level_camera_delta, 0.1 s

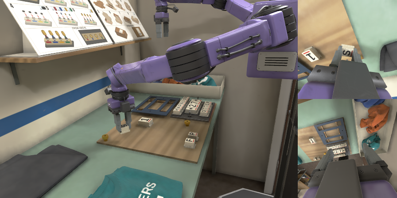R 78 52 1258, 0 100 0, 44 0 90, 94. L -123 373 748, 0 100 0, -86 0 -52, 33. Base. Camera 452, -2 33 94, 100 5 0

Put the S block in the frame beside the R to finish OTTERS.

R500500500 L536491526500480500491 B500500500
